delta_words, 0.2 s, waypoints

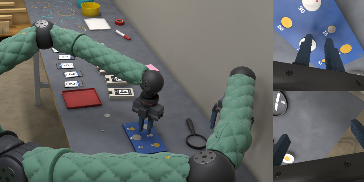R 397 837 1163, 0 100 0, 86 0 -52, 110. L 116 941 1279, -2 100 -3, 86 0 -52, 23. Camera 984, 5 52 86, 100 -9 0

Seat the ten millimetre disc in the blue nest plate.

R up 1 tipaway 0 L left 90 up 10 away 9 tipnear 5 tipleft 3 close 6
